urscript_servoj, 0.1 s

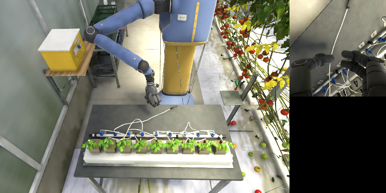R joints 78 58 -108 125 -50 -39 97, 639 -260 906, 40 11 -91, 62 70 35, 17, tips 0 -20 158, 15 19 160, -15 19 160. Torso joints 857. Base. Camera 1513 -216 2056, -64 -8 -77, -7 100 -4
servoj([1.3539, 1.0159, -1.8773, 2.1832, -0.8721, -0.6740, 1.7011])
rq_move(227)
set_thumb([0.000, -0.020, 0.158])
set_index([0.015, 0.019, 0.160])
set_middle([-0.015, 0.019, 0.160])
set_torso([0.857])
set_base([0.000, 0.000, 0.0000])

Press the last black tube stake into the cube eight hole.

servoj([1.3886, 0.8668, -1.8628, 2.1580, -1.1162, -0.5858, 2.0361])
set_thumb([0.000, -0.021, 0.159])
set_base([0.000, 0.000, -0.0002])
